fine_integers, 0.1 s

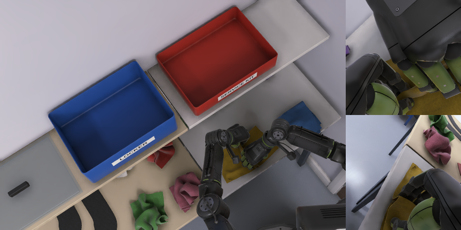R 423 -103 22, 1 0 -100, 2 100 0, 31, tips 15 24 124, 21 70 125, 4 70 125, -13 71 121, -28 73 110. L 524 -101 14, -1 0 -100, 1 100 0, 0, tips 16 -32 123, 21 -46 124, 5 -46 125, -13 -47 122, -28 -49 109. Base. Camera 50 321 1932, 36 -13 -92, -55 -83 -10
42307,-10314,2175,275,31351,-18,3136,1522,2381,12431,2077,7038,12498,388,6996,12528,-1273,7084,12122,-2752,7305,10963,52404,-10136,1444,-151,-31336,-24,0,1556,-3237,12309,2106,-4643,12434,539,-4587,12455,-1287,-4685,12194,-2759,-4923,10911,0,0,0

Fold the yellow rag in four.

42405,-10364,2155,271,31356,-15,3161,1511,2394,12431,2077,7060,12506,385,6989,12532,-1270,7092,12118,-2744,7289,10962,52357,-10105,1195,-155,-31327,-32,0,1838,-6267,11013,1899,-2960,11596,516,-3788,12009,-1286,-4722,12154,-2775,-4995,10909,-12,0,0
